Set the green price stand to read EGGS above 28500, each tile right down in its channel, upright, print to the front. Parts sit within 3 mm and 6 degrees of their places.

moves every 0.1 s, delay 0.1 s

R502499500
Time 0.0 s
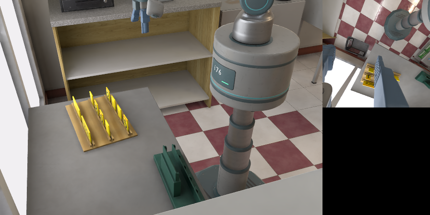C535 R479640595499600500550500413090e538504577

R502500500
R501505500e499507500
R501512499e499514500
R502519499e499521500
R502523499e497524500
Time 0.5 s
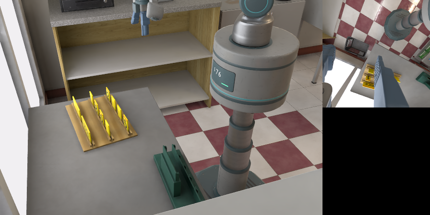C535 R479645595500600500550500413090e538508577

R502527500e496526501
R501526500e496526501
R501523500e498524500
R501520499e499523500
R502520499e499522500
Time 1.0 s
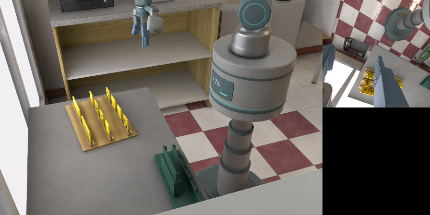C535 R479659595500600500550500413090e537521577

R502519500e500522500
R501519500e500522500
R501520500e500523500
R501521499e499523500
R502521500e499523500
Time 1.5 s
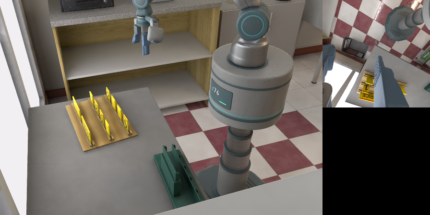C535 R479670595500600500550500413090e537532577

R502520500e499523500
R502521500e499523500
R501519499e500522500
R501514499e503520499
R501506500
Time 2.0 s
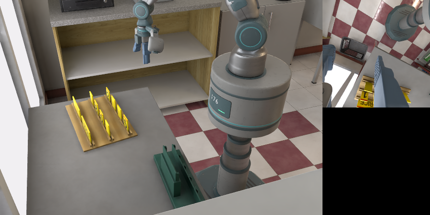C535 R479680595500600500550500413090e538543577

R502501500
hold
hold
hold
hold
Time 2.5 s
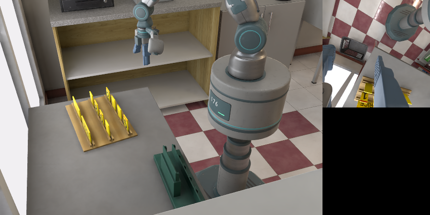C535 R479680595500600500550500413090e538543577

R497499497500504501460
R491500493500510503460
R480501485501521507460
R469502477500533512460
R458502469497543514460
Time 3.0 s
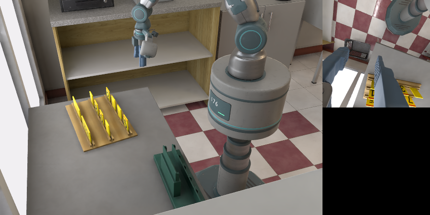C535 R471681590491600502524504403047e536544574

R452502466494549514473
R450503464492553508500
R451503462490554501500
R453503463490552494500
R457503466492548490500
